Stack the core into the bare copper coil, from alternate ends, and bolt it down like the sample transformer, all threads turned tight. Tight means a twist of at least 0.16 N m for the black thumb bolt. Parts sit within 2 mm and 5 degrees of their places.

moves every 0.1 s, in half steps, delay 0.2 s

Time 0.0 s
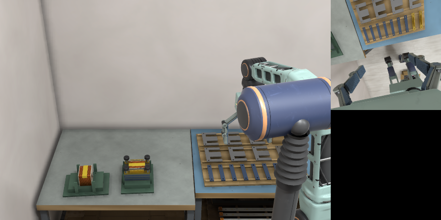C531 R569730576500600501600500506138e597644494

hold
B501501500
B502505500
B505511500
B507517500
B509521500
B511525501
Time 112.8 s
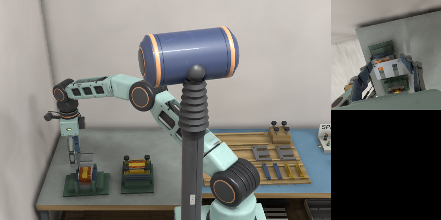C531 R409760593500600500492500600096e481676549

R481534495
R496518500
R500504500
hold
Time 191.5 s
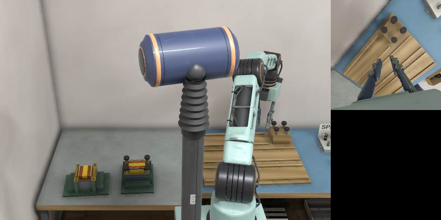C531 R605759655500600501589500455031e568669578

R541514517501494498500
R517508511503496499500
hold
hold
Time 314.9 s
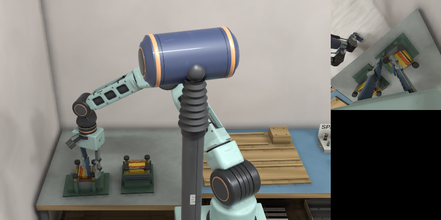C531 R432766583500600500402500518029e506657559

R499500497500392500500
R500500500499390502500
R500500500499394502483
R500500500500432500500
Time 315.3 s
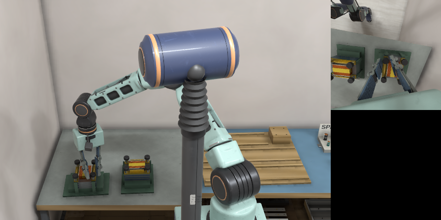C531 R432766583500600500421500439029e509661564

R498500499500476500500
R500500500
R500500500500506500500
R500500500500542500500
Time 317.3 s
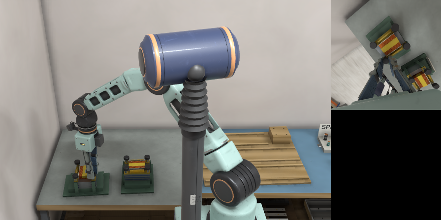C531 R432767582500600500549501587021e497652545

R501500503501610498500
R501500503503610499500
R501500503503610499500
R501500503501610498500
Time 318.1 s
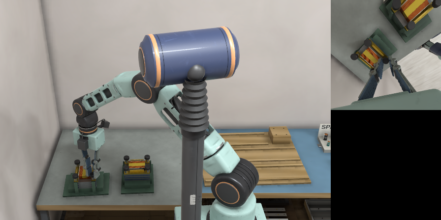C531 R432767582499600499581501442021e490652534

R500500504501610498500
R500500504501610498500
R500500504501610498500
R500500504503610499500
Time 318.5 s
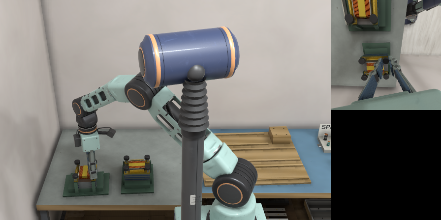C531 R432767582500600499511499401021e485654528

R500500504503606499500
R500500504503566499500
R500498504503524499500
hold
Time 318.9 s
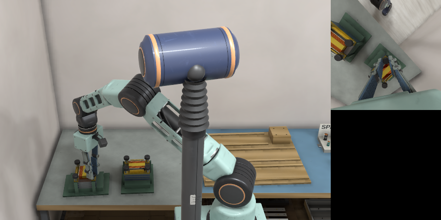C531 R432767582500600499444499417021e482655523

hold
R500500500500500500500
hold
hold
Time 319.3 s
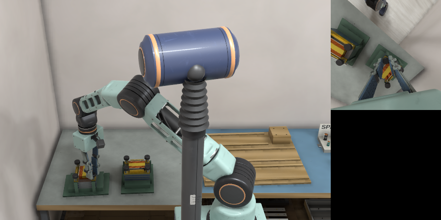C531 R432767582500600499442499419021e481656523

hold
R500500500500498500510
R500500500500500500508
R500500500500500500500
hold
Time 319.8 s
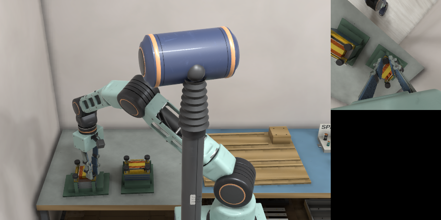C531 R432767582500600499442499419030e481655523

R500500500500498500500
R502500501500466500500
R501500503500420500500
R501500503500396500500
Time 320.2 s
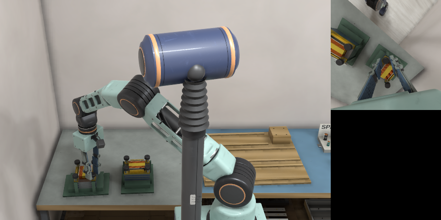C531 R432767582500600500451500413029e482655524

R499500502500392500500
R500500500500390500500
R500500500499390502500
R500500500499390502500
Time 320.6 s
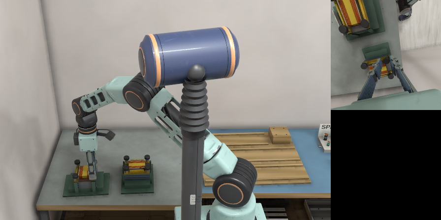C531 R432767583500600500529500404029e486653529

R500500500500390500500
R501500498500390500500
R500500500500390500500
R500500500498392499500
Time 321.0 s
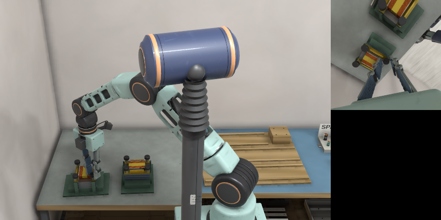C531 R432767583500600500591500459029e490652535

R498500499498392499500
R500500500499390502500
R501500498499390502500
R500500500500392500500
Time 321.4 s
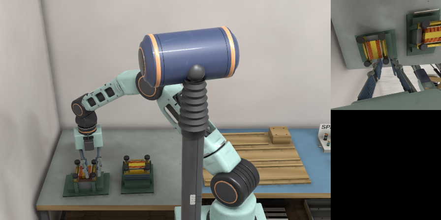C531 R432767583500600500592500540029e494652541

R500502500500390500500
R500500500498390499500
R501500498498392499500
R500500500499392502500
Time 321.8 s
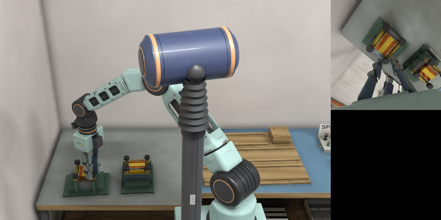C531 R432767583500600500532500595029e498653547

R500500500499390502500
R500500500500392500500
R500500500500390500500
R500500500499390502500
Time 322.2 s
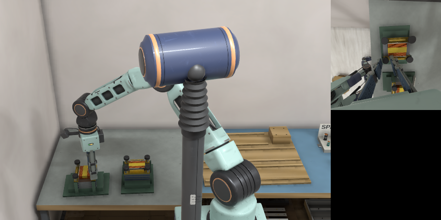C531 R432767583500600500451500587029e502655553

R500500500499390502500
R500500500500390500500
R501502498500390500500
R500502500499390502500
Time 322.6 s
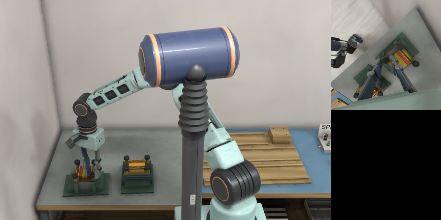C531 R432766583500600500403500522029e506657559

R500500500499392502500
R500500500500390500500
R500500500500392500483
R500500500500424500500
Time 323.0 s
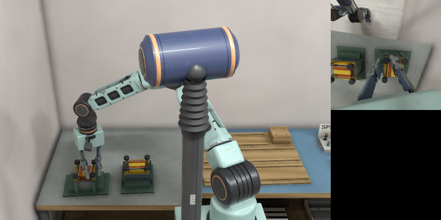C531 R432767583500600500418500442029e509661564

R500500500500468500500
hold
hold
R500500500500534500500
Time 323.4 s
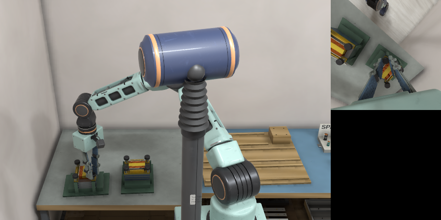C531 R432767583500600500443500418021e510663567

R500500500500580500500
R500500500500604500500
R500502500500610500500
R500502500501610498500
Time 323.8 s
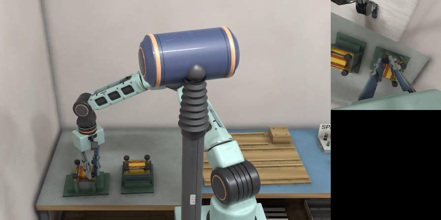C531 R432767583500600500411500455021e509660563

R500502500501608498500
R500502500501610498500
R500502500501610498500
R500502500501610498500
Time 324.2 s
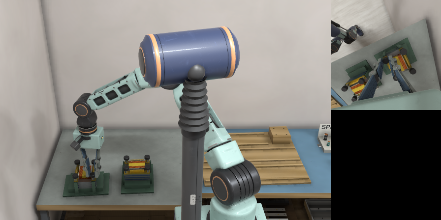C531 R432767583499600500407499536021e505657558

R500502500501610498500
R500502500499610497500
R499502502499610497500
R499502502501610498500
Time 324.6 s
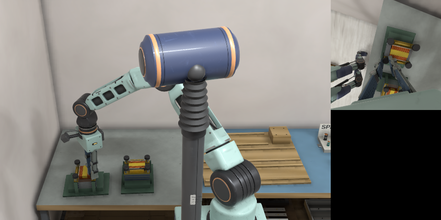C531 R432767583500600500464500593021e501654552

R499502502501610498500
R499502502501610498500
R501502503503612499500
R501500503503612499500
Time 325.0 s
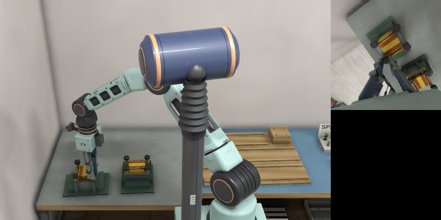C531 R432767582500600499545500589021e497653546

R501500503501608498500
R501500503501610498500
R501500503503610499500
R501500503503610499500
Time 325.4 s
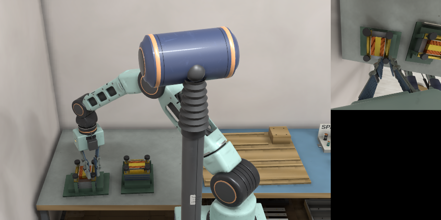C531 R432767582500600499597501525021e493652540

R500500504501610498500
R500500504501610498500
R500500504501608498500
R500500504503610499500
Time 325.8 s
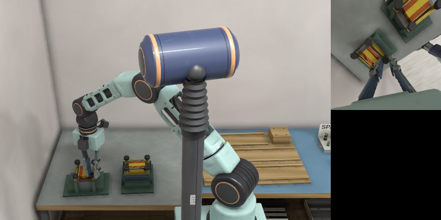C531 R432767582499600499584500445021e490652534

R500500504501610496500
R502500505501610498500
R502500505503610499500
R502500505503610499500
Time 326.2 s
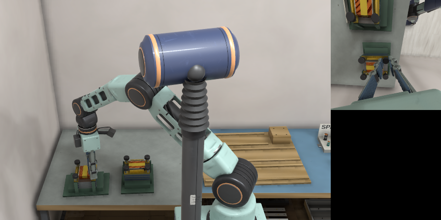C531 R431767582499600499515499401021e485653529

R502500505501608498500
R500498504501576498500
R500498504503532499500
hold
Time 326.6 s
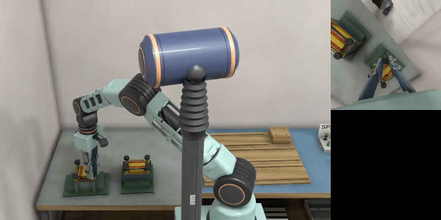C531 R431767582499600499445499416021e482655524

hold
R500500500500500500500
hold
hold
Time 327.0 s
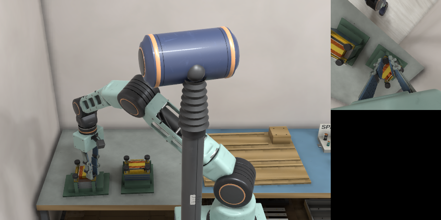C531 R431767582499600499442499419021e482655523

hold
R500500500500498500510
R500500500500498500508
R500500500500500500500
hold
R500500500500492500500
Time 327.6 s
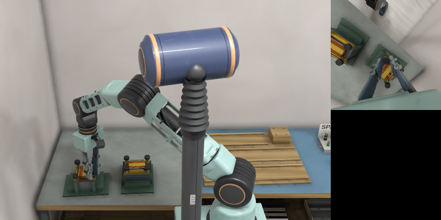C531 R431767582499600500442499418029e482655523

R502500501501452498500
R501500503500412500500
R501500503500394500500
R501500503500390500500
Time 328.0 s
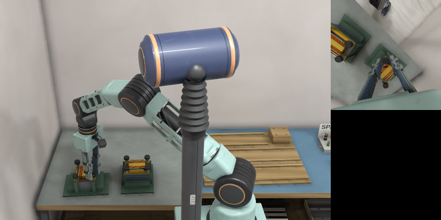C531 R432767582500600500465500407029e483654526

R500500500500390500500
R500498500499390502500
R501500498499390502500
R500500500500390500500
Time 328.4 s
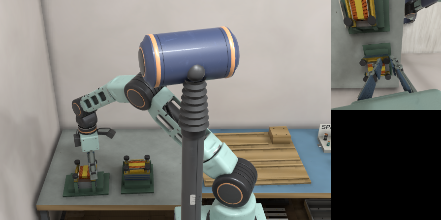C531 R432767583500600500545500411029e488653531

R500500500500390500500
R500500500498392499500
R500500500498390499500
R500500500500390500500
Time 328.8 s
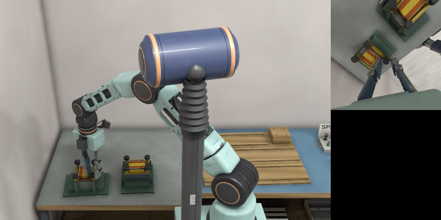C531 R432767583500600500597500474029e492652537

R501500498499392502500
R501500498499390502500
R500500500500390500500
R500500500500390500500
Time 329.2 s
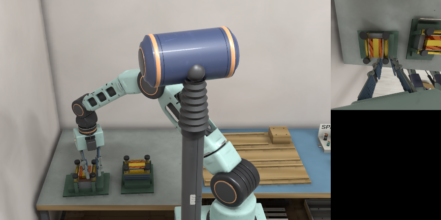C531 R432767583500600500584500554029e496652543

R498500499498390499500
R500502500498390499500
R500502500499390502500
R500500500499390502500
